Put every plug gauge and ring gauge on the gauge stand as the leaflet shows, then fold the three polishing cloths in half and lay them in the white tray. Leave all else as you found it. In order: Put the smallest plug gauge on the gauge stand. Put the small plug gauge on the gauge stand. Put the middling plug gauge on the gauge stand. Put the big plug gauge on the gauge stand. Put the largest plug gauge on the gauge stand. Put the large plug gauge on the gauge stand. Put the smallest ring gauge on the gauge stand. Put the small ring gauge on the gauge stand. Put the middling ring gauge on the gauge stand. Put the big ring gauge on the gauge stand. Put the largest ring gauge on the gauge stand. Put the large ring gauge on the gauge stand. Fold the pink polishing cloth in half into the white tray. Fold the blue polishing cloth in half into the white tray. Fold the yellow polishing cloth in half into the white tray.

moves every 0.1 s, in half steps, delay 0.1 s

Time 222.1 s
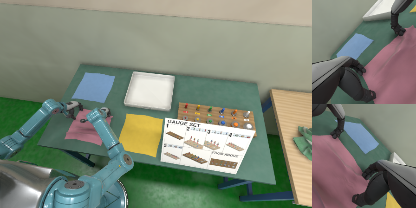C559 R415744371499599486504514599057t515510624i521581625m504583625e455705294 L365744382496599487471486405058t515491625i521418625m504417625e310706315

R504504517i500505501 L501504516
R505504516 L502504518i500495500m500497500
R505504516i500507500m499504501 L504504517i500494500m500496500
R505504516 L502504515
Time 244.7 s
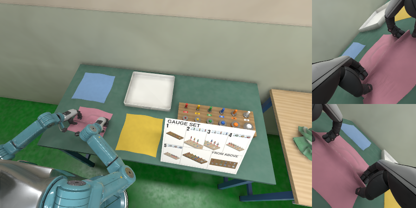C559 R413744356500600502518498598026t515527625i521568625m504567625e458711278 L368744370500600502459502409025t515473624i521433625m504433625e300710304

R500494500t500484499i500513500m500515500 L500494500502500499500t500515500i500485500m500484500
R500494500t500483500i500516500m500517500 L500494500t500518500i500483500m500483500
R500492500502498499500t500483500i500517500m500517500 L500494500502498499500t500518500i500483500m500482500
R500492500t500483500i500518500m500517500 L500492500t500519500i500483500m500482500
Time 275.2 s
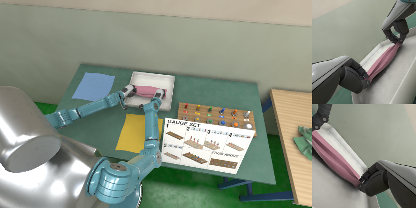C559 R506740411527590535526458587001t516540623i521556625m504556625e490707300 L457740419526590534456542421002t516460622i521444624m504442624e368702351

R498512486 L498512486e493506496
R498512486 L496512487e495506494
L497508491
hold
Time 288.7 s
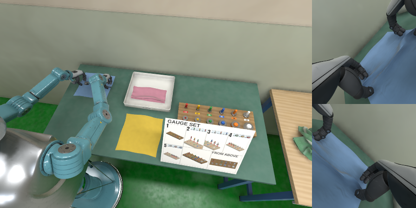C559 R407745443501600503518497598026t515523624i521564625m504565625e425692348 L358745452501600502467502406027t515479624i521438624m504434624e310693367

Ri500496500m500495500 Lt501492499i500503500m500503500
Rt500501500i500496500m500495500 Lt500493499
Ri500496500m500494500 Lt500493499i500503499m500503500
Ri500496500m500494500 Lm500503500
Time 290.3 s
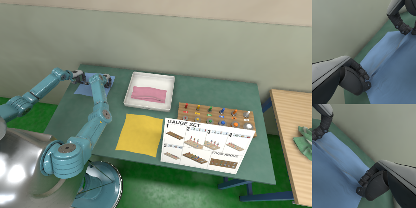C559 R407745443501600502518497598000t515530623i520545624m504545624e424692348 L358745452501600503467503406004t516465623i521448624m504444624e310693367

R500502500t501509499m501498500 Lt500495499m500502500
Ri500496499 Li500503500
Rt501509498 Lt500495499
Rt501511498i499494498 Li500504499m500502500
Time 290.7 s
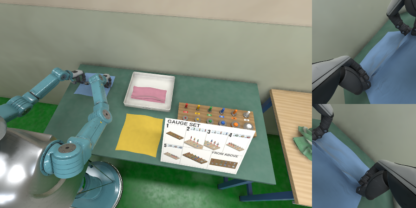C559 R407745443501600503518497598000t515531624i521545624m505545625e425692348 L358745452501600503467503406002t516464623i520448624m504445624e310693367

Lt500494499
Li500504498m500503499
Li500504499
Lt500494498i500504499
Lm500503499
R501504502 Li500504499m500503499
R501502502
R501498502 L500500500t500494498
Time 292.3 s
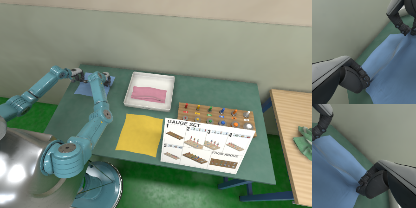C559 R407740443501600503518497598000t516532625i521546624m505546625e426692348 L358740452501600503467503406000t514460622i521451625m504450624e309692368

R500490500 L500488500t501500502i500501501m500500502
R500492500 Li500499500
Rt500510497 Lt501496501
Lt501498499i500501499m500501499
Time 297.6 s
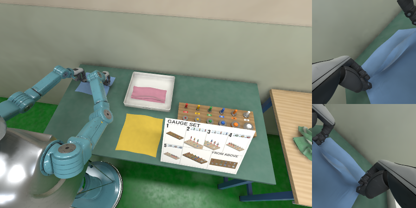C559 R407738443501600503518497598000t516532624i521546624m505546625e426692348 L358744457501600503473503404005t515468625i521448626m504449626e316687370

Lt500493498i500505498m500501499
Lt500488497i499505498m501501498
Lt501484496i499507497m501501498
Lt501484496
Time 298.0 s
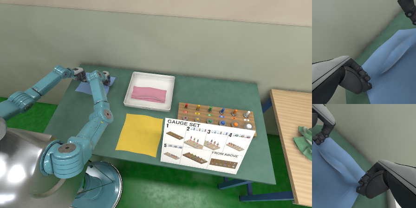C559 R407738442501600503518497598000t516532624i521546624m505546625e426692348 L358744457501600503473503404001t515467625i521451625m505451624e316687370

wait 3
L500502500
L500498500
L500496500
L499492498
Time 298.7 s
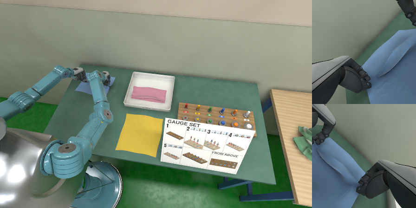C559 R407738443501600503518497598000t516532624i521546624m505546625e426692348 L358744457501600503473503404000t515465625i522451625m505451624e315687370

L498490497
L498488494
L500488493
L500488493
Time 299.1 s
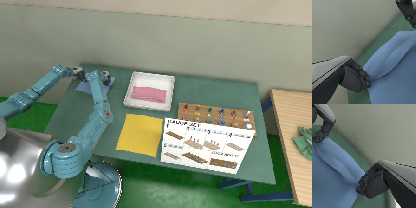C559 R407738443501600503518497598000t516532624i521546624m505546625e426692348 L358741456501600503473503404000t515465625i522451625m505451624e313689369

L498488494
L500488493
L500488493
L500490493
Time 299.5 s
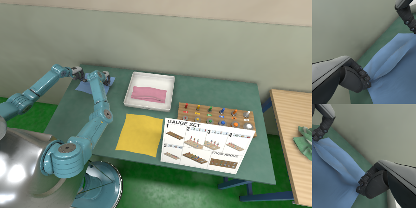C559 R407738443501600503518497598000t516532624i521546624m505546625e426692348 L358739455501600503473503404000t515465625i522451625m505451624e311690369

L499494496
hold
hold
R500488500502500499500 L499488498
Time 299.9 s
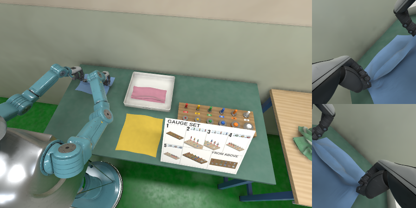C559 R407738443501600503518497598000t516532624i521546624m505546625e426692348 L357738454501600503473503404000t515465625i522451625m505451624e311691369

R500476500504500499500 L499476498502500499500
R500470500 L499470498504500499500
R499470498504500499500 L499472498504500499500
R500470500 L499472498504502499500
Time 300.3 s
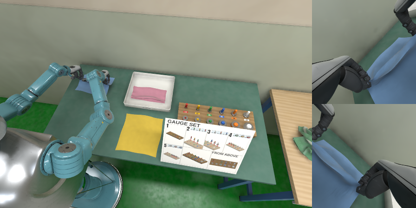C559 R407733443501600505518495598000t516532624i521546624m505546625e428692348 L357733454501600505473505404000t515465625i522451625m505451624e309691368

R502472499504500499500 L499472498503502498500
R502470499504500499500 L501472497503500498500
R499472498504500499500 L501472497504500499500
R500470500 L502470499506500498500
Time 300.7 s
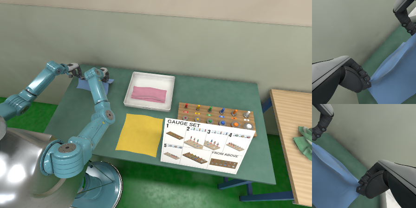C559 R407727443501600508518492598000t516532624i521546624m505546625e429692347 L357727453502600508473508404000t515464625i522450625m505451624e307692368

R500470500504500499500 L502472499
R503470501504500499500 L503472498504502499500
R504472499504500499500 L505472497506502498500
R510472501506500498500 L509474496506502498500
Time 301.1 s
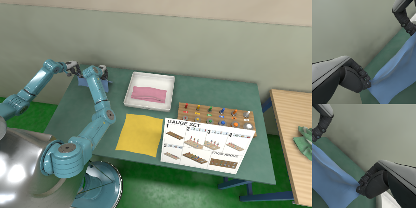C559 R407720443502599511518489598000t516532624i521546624m505546625e430692348 L358721453503599512472512405000t515464625i522450625m505451624e306692368

R514474500505500497500 L516476495505502497500
R522478500507500496500 L524478494507502496500
R527480501508498495500 L526484492509502496500
R530484502510498493500 L531488492509502496500
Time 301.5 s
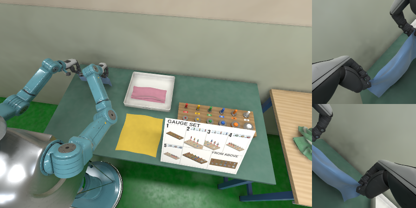C559 R411715443504599516517483597000t516532624i521546624m505546625e434692347 L362716452506598516471517406000t515464625i522450625m505451624e306692368

R533488502508500495500 L533490492508502495500
R534492501508500495500 L533492492508502495500
R534492501508500495500 L533492492508502495500
R534492501508500495500 L532492491508502497500e508502497
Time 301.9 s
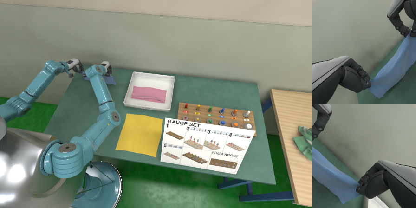C559 R418712444508597523516476596000t516532624i521546624m505546625e438694345 L369714451510597523471524408000t515464625i522450625m505451624e309694366

R535490503508500495500 L532492491508502497500
R534490504508500495500 L533492492508502495500
R533492502507500493500 L533494492508502495500
R534492501507498493500 L533494492508502495500
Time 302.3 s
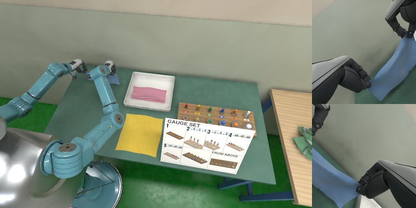C559 R426710444512595528515470594000t516532624i521546624m505546625e442694343 L376712449513595528470531410000t515464625i522450625m505451624e312695366

R534492501508498495500 L533492492508502495500
R534492501508500495500 L533492492508502497500
R534492501508500495500e525498491 L532492494508502497500
R533490502508500495500 L531492492507502496500
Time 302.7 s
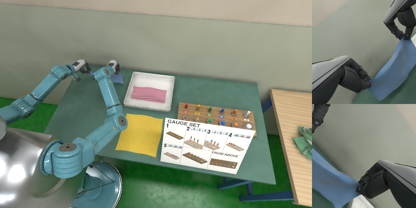C559 R433708445517593534513464592000t516532624i521546624m505546625e447695340 L383710448516593533470537412000t515464625i522450625m505451624e315695364

R531492504508500495500 L529494493507502496500
R523494502507500496500 L523496495507502496500
R514496500 L514498496
R507498500502500499500
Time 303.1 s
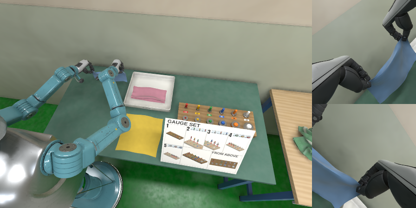C559 R439707446520590539511459590000t516532624i521546624m505546625e450695339 L389709447519591537470542414000t515464625i522450625m505451624e317696363

hold
hold
hold
hold
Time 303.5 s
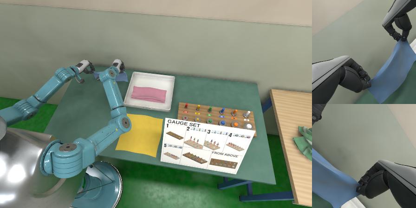C559 R440707446520590539511458590000t516532624i521546624m505546625e451695339 L389709447520591538470542414000t515464625i522450625m505451624e318696363

hold
R497500499
hold
hold
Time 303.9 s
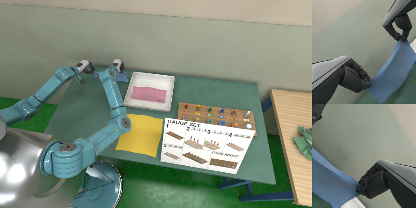C559 R440707446520590539511458590000t516532624i521546624m505546625e451695339 L389709447520591538470542414000t515464625i522450625m505451624e318696363

hold
R500492500 L500494500
R500484500 L500488500
R500480500 L500484500
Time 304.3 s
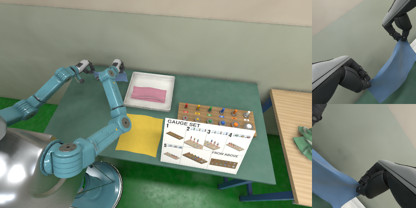C559 R439706445520590539511458590000t516532624i521546624m505546625e450694339 L389708447520591538470542414000t515464625i522450625m505451624e318696363

R500484500 L500486500
R501490502
hold
R500498500
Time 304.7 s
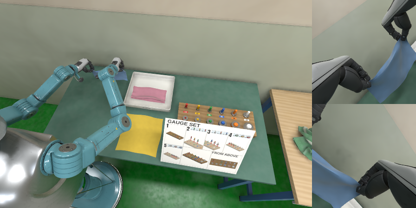C559 R439703446520590539511458590000t516532624i521546624m505546625e451693340 L389706447520591538470542414000t515464625i522450625m505451624e318695364

hold
hold
hold
Re483512499
Re463524498
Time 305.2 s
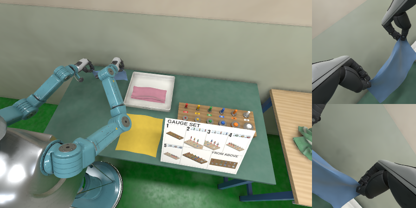C559 R440703446520590539511458590000t516532624i521546624m505546625e449694340 L389706447520591538470542414000t515464625i522450625m505451624e318695364

Re451528499 L500498500
Re447526499
Re445522500
Re457514500
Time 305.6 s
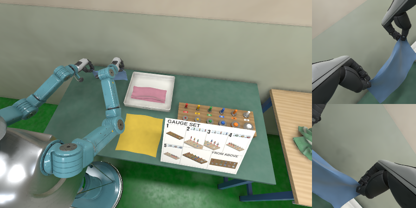C559 R439703446520590539511458590000t516532624i521546624m505546625e442698340 L389706447520591538470542414000t515464625i522450625m505451624e318695364

hold
hold
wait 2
R500500500 B500499499
B501490494
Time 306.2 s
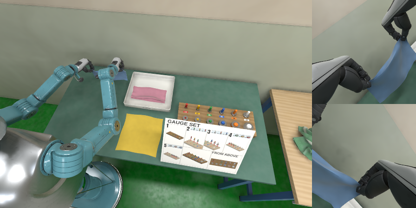C559 R439703446520590539511458590000t516532624i521546624m505546625e436700339 L389706447520591538470542414000t515464625i522450625m505451624e318695364

B502476486
B503462477
B504451470
B504445467
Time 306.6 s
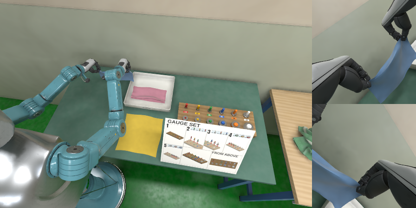C559 R460703440522590538516458589000t516532624i521546624m505546625e455700333 L410706444522591536466542416000t515464625i522450625m505451624e338695365

B503445467
L500500500 B503450470
B503460475
B502473483
